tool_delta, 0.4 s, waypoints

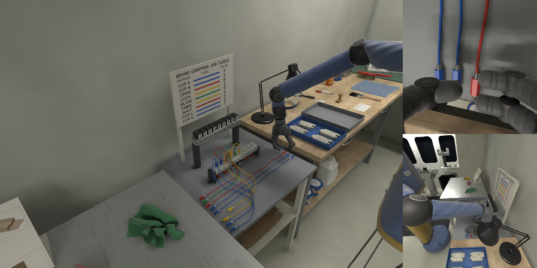R 445 902 1163, 16 97 -19, -61 25 75, 15, tips 0 -20 158, 15 18 160, -15 17 160. Base. Camera 941, -4 54 84, 100 7 0

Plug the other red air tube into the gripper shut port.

R499511533500500502500t500500500i500501500m500500500
